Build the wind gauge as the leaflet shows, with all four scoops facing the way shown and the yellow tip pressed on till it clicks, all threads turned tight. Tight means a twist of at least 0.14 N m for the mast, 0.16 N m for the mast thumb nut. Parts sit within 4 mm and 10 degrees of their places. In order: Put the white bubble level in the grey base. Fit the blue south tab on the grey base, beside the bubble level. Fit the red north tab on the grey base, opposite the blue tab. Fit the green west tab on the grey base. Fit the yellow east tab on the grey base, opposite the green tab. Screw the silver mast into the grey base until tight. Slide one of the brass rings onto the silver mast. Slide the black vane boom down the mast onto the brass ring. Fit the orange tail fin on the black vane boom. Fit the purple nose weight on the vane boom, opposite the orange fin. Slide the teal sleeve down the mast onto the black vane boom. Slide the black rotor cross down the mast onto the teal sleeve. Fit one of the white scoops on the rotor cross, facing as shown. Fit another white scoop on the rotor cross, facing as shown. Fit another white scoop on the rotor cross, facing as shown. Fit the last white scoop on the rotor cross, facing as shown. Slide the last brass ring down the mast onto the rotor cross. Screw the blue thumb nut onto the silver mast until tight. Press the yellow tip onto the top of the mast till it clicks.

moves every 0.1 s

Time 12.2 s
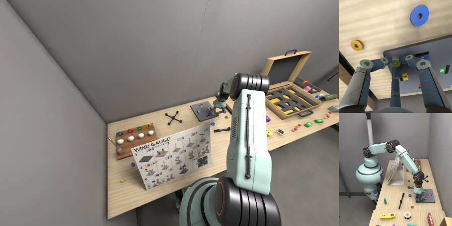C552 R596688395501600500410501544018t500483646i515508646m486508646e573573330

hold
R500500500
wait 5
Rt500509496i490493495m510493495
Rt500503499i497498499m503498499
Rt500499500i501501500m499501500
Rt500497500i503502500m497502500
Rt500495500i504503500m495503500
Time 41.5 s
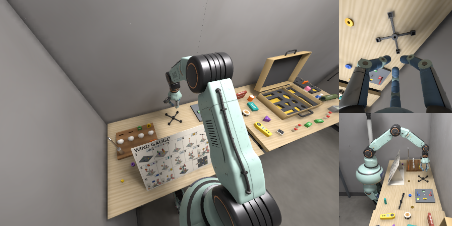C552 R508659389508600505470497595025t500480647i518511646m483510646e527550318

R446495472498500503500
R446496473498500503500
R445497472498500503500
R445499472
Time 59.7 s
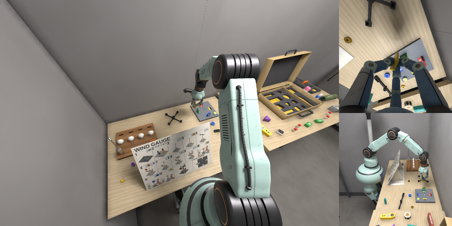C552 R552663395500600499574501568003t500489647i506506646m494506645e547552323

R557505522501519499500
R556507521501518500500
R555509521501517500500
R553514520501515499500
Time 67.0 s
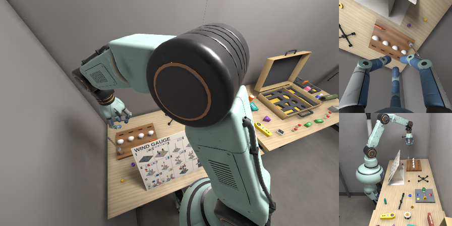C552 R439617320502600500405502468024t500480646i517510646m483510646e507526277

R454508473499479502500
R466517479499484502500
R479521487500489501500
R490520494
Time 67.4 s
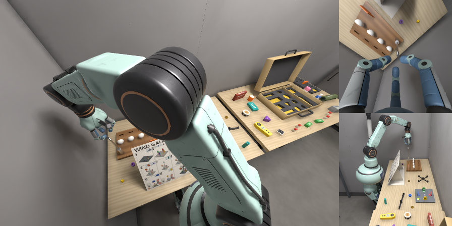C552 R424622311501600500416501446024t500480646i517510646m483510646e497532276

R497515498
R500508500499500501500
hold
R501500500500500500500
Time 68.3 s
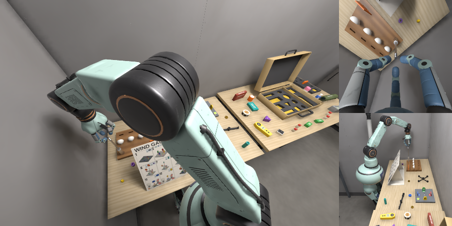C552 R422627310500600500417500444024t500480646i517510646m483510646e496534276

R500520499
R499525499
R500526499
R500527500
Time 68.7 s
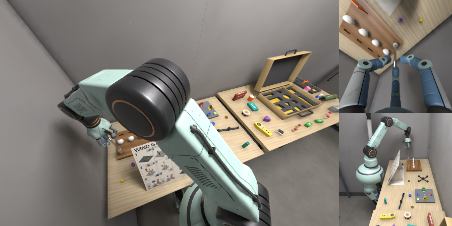C552 R422638310500600500417500444024t500480646i517510646m483510646e493536278

R500526500
R501527500
R500525500
R500520500
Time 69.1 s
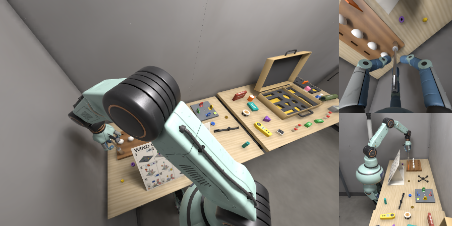C552 R422650310500600500417500444024t500480646i517510646m483510646e489541280

R500514500
R501507500
hold
R500500500
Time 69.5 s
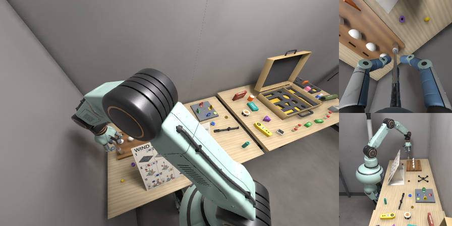C552 R422652310500600500417500444024t500480646i517510646m483510646e488542280

hold
Rt500505500i496497500m503498500
hold
Rt500505500i496497500m503498500
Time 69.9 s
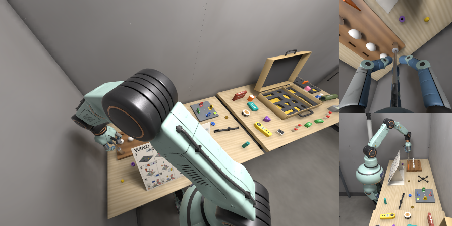C552 R422652310500600500417500444017t500485647i514508647m485509646e488542280

Rt500505500i496498500m504498500
Rt500505500i496498500m504498500
Rt500505500i495498500m504498500
Rt500505500i495497500m504497500
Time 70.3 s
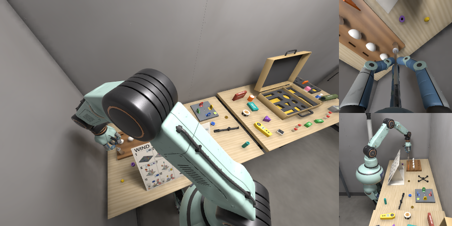C552 R422652310500600500417500444007t500490647i510506647m489507646e488542280

Rt500505500i495497500m504497500
Rt500504498i495497497m505497498
R500500500t500512492i484490488m516491489
Rt500520486i474485478m526485479
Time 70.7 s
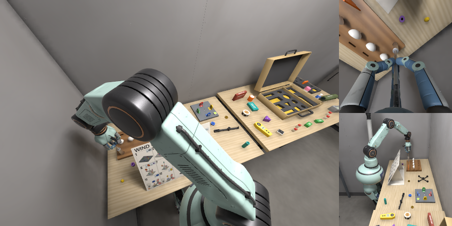C552 R422652310500600500417500444002t500492646i508504646m491505646e488542280

Rt500523484i472484476m528484476
Rt500522485m527484477
Rt500521486
Ri472486477
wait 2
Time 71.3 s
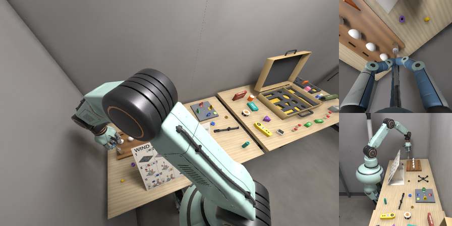C552 R422652310500600500417500444001t500493645i508503646m491505646e488542280

R500491500
R500482500
R500477500
R501476500i474487479m524487481
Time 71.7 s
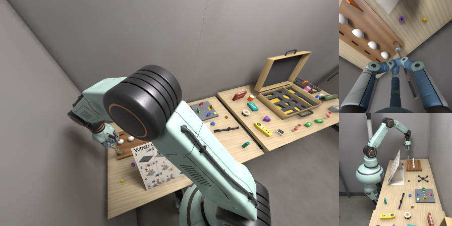C552 R422647310500600500417500444000t500498643i506502645m494503644e490540279

R502475502500499500500m524486480
R502479502t500498503i498500501m501499502
R501489501i497499501
Rm503498501
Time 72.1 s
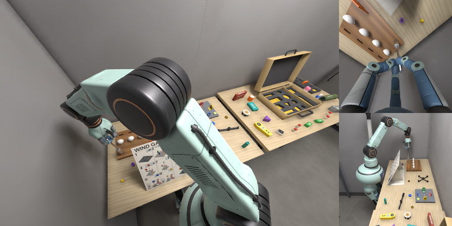C552 R423638310500600500418500443000t500495646i509504648m491504647e493536278

Rt500502499i492497496m507497497
R500500500t500505497i489495493m510495494
Rt500499499i495499496m504499496
Rt500490500i505504498m494504498
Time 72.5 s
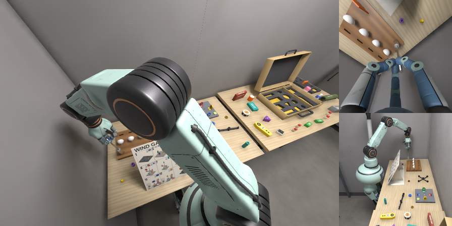C552 R423638310500600500418500443000t500494646i508503647m492504647e493536278

Rt500485501i510507500m490507500
Rt500487501m490506501
hold
Ri503502500
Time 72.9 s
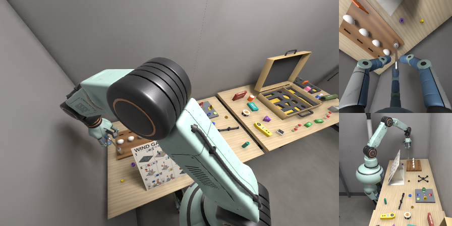C552 R423638310500600500418500443025t500479647i518510647m482510647e493536278

hold
hold
hold
hold
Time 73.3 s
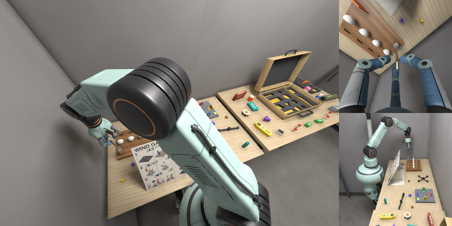C552 R423638310500600500418500443026t500479647i518510647m482510647e493536278

hold
hold
hold
hold
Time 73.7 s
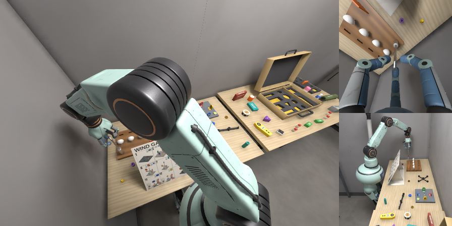C552 R423638310500600500418500443026t500479647i518510647m482510647e493536278

hold
hold
hold
hold
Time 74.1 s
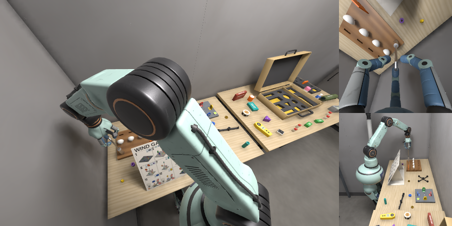C552 R423638310500600500418500443026t500479647i518510647m482510647e493536278

R499510499
R498520499
R498526499
R500526500
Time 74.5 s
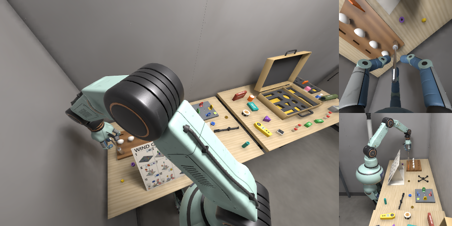C552 R422646310500600500418500443026t500479647i518510647m482510647e491539279

R501523500
R500517500
R500510500
hold
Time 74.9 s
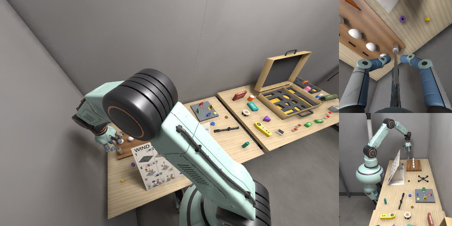C552 R422653310500600500418500443026t500479647i518510647m482510647e488542280

hold
hold
Rt500505500i495498500m505497500
hold
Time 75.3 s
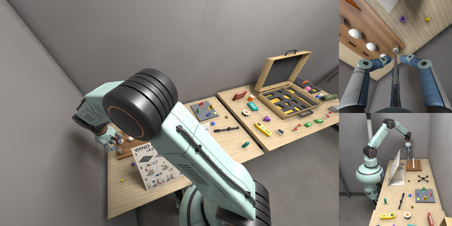C552 R422653310500600500418500443022t500482647i516510647m484509647e488542280

Rt500505500i495498500m505497500
Rt500505500i495497500m506497500
Rt500505500i496497500m505497500
Rt500505500i495497500m506497499
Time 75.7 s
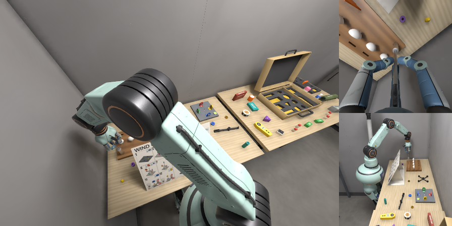C552 R422653310500600500418500443008t500488647i511506647m490506647e488542280

Rt500505500i495497500m506497499
Rt500505500i495497500m503498500
Rt500505497i493496495m507496495
Rt500513491i482489486m519489486
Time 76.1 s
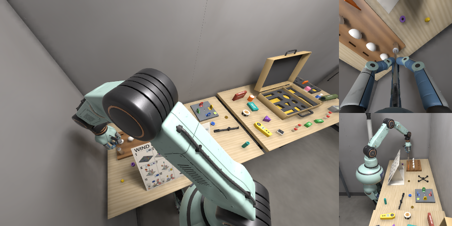C552 R422653310500600500418500443004t500490647i509505647m492505647e488542280

Rt500521485i473484476m528484476
Rt500523485i472484476m528484476
Rt500522486
hold
hold
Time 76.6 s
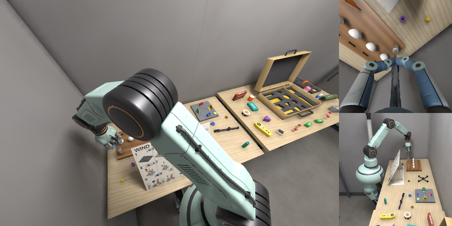C552 R422653310500600500418500443001t500491646i508505646m493504646e488542280

R500490500m528485477
R500481500
R500476500
R501474500
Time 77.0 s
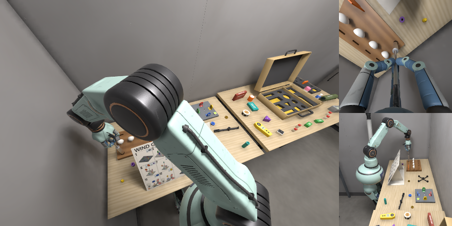C552 R422645310500600500418500443001t500491646i508505646m493504646e490539279

R502473501
R505474503500499500500
R509479506
R513484509500498500500
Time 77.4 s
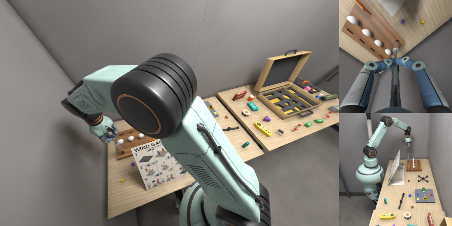C552 R425634312500600500418500442001t500491646i508505646m493504646e495535278

R520489513500498499500
R527491516500497499500
R533494520500497499500
R537495523500497499500
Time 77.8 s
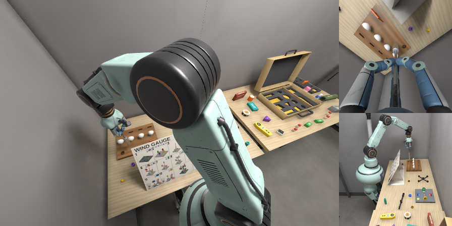C552 R438631319500600500421500439001t500491646i508505646m493504646e502530279

R540495525500497499500
R544495527499497499500
R546496528499497499500
R546496528500497499500
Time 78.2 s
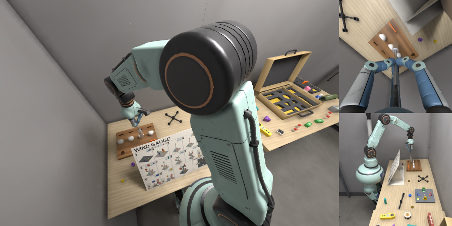C552 R454630330501600499423500436001t500491646i508505646m493504646e513526282

R546497528500497499500
R546497527500497499500
R546497527500497499500
R546497528500496499500
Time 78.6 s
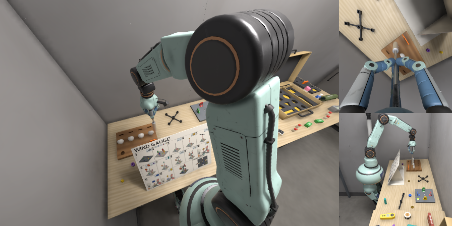C552 R477628344501600499427500432001t500491646i508505646m493504646e522523285

R546498529500496500500
R546499529500496500500
R546499528500496499500
R546499528500496499500
